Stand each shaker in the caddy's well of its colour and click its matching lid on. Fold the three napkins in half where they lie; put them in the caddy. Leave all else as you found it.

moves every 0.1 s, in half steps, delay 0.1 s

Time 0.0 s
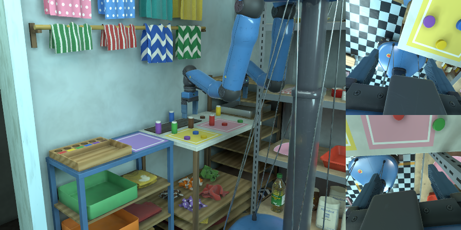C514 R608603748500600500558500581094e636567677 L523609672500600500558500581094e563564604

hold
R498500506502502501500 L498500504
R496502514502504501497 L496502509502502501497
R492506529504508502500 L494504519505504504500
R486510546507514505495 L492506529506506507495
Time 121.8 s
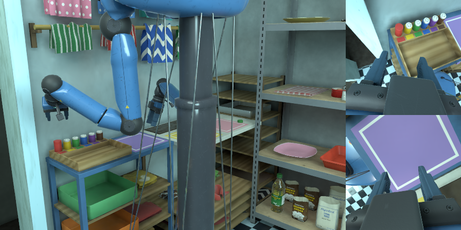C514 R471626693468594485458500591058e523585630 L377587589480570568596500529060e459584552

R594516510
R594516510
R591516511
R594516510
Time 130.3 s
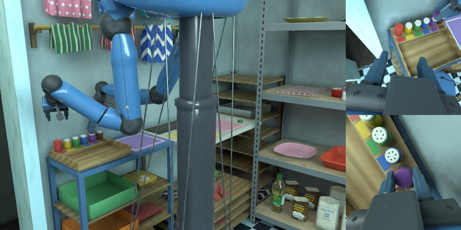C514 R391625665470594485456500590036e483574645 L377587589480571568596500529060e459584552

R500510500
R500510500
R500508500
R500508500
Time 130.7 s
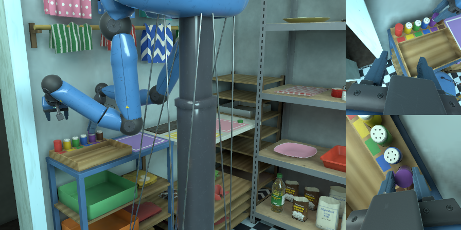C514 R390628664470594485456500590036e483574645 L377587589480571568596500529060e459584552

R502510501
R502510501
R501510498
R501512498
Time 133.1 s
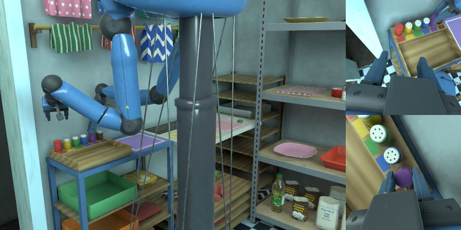C514 R391628664470594485456500590036e483574645 L377587589480571568596500529060e459584552

R502502501500500500514
R500502500500500500512
hold
hold
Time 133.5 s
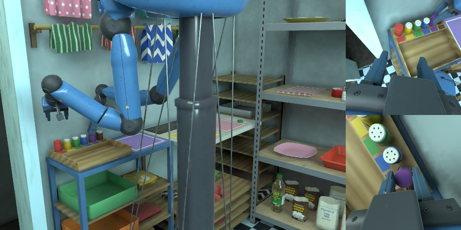C514 R391629664470594485456500590041e483574645 L377587589480571568596500529060e459584552

R500498500
R502492501
R504482502
R507466503
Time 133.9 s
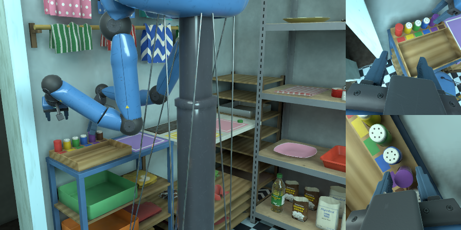C514 R391628664470594485456500590048e483574645 L377587589480571568596500529060e459584552

R515454506500500500510
R539460515
R563474525500502500500
R578492532
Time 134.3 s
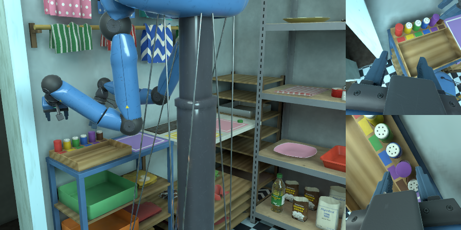C514 R395620666470594485456500590048e486576645 L377588589480571568596499529060e459584552

R585504535500502500500
R587508536500504500500
R585510535
R585510535500502500500
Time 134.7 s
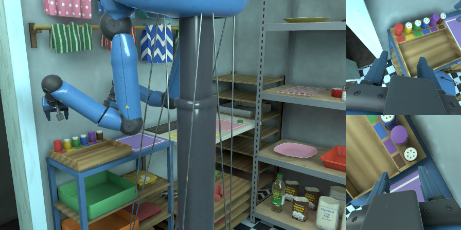C514 R413620674469594486458500591058e500581643 L377587589480570568596500529060e459584552

R585508535500504500500
R585508535
R585510535500502500500
R586510533500504500500
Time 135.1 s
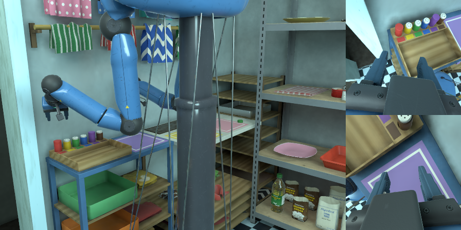C514 R433622682468594487460500592058e511584640 L377587589480570568596500529060e459584552

R587510531
R588510529501502498500
R587510525501502498500
R586510522501504498500
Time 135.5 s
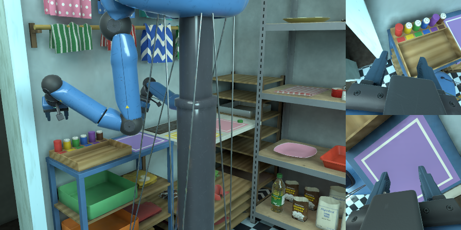C514 R452624689467594487462500592058e519585635 L377587589480570568596500529060e459584552

R588510519501504498500
R591510516500504500500
R594512515500504500500
R592512514501504498500
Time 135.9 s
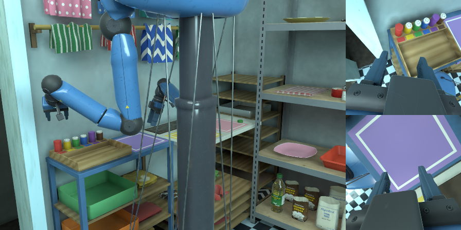C514 R472626693467594488465499594058e524585628 L377587589480570568596500529060e459584552

R591512511501504498500
R591512511499504497500
R591512511
R590512513501502498500
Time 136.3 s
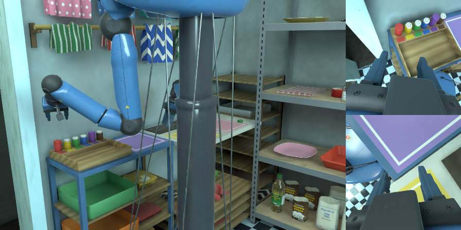C514 R492628696467594489468500595058e524585624 L377587589480570568596500529060e459584552

R590512513501504498500
R593512512501504498500
R593512512501504498500
R593512512499504497500
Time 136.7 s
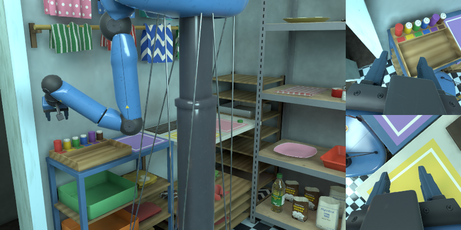C514 R513631698466594490470499595058e522585625 L377587589480570568596500529060e459584552

R594512515499504497500
R594512515
R590512513501502498500
R577510509
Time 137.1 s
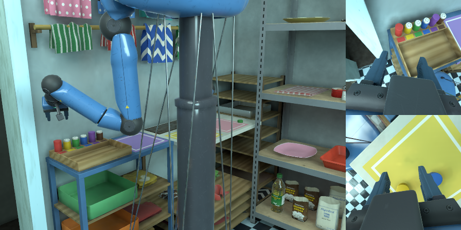C514 R533633701466594491473499596058e524585632 L377587589480570568596500529060e459584552

R560506508499502497500
R539504506499502497500
R522502505
R510502502
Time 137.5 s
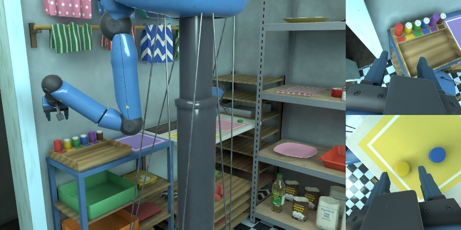C514 R547635703466594491474500597058e527584638 L377587589480571568596500529060e459584552

hold
hold
R498502499
R496508498
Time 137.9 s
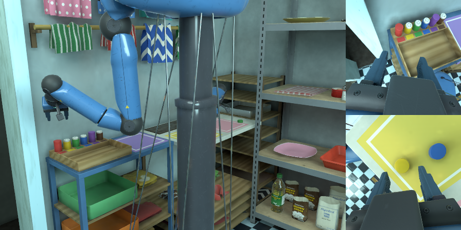C514 R548635703467594491474500597058e528584638 L377587589480571568596500529060e459584552

R494516498
R491522496500502500500
R487532494
R485538494
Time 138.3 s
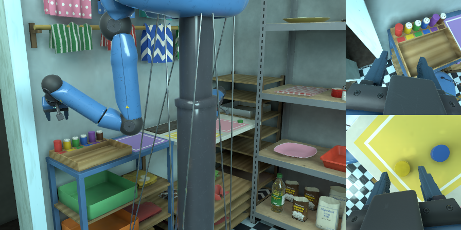C514 R546640702467594492475500597058e527584637 L377587589480571568596500529060e459584552

R487532494
R491526496
R494518498
R496510498
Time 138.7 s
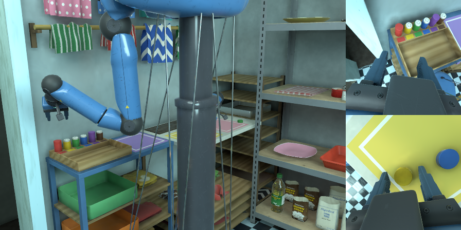C514 R544647701467594491475500597058e526585636 L377587589480571568596500529060e459584552

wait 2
R500500500500500500460
R500500500500500500460
R500500500500500500460
hold
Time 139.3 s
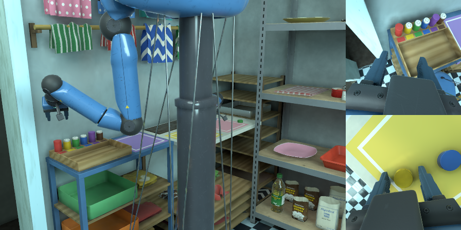C514 R543648701467594492475500597058e526585635 L377587589480571568596500529060e459584552

R501498498500500500460
R501498498500500500460
R500500500
hold
hold
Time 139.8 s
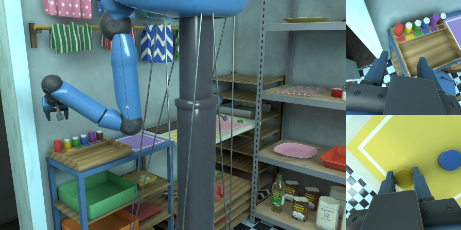C514 R543648701467594492475500597036e526585635 L377587589480571568596500529060e459584552

hold
R500492500
R497484501
R493472501
R486462503
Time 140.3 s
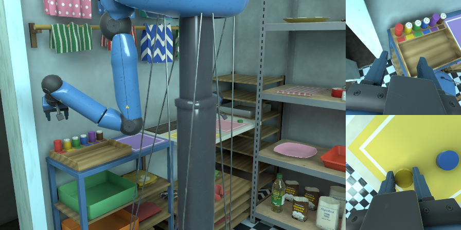C514 R543645701467594492475500597036e526585635 L377587589480571568596500529060e459584552

R465458500
R445460496
R427472492499498502500
R414482491499496502500
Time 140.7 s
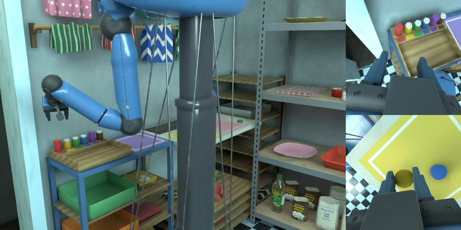C514 R534636701467594492475500597036e524585632 L377587589480571568596500529060e459584552

R409486489500496500500
R408486491500496500500
R410486491499496502500
R411486490501496503500
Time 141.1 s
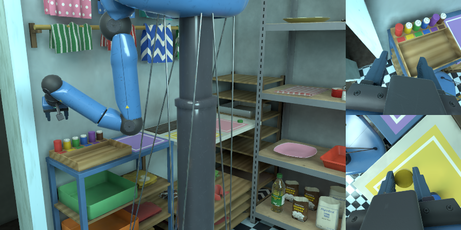C514 R513633698468594490471501596036e522585626 L377587589480571568596500529060e459584552

R411486490501496503500
R413486490499496502500
R411486490499496502500
R410486491
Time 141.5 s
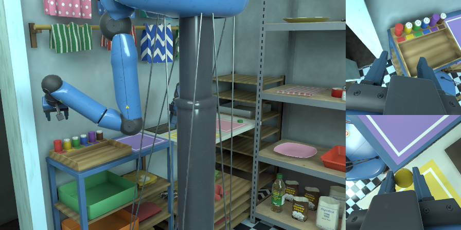C514 R494630696468594489468501595036e524585624 L377587589480571568596500529060e459584552

R409486493501496503500
R410486491
R410486487499496502500
R409486484
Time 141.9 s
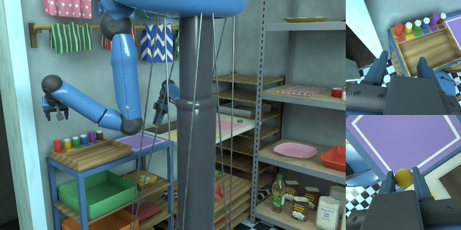C514 R474627694468594489466500594036e524585627 L377587589480571568596500529060e459584552

R411488479499496502500
R415490474
R417492470499498502500
R417492464500498500500
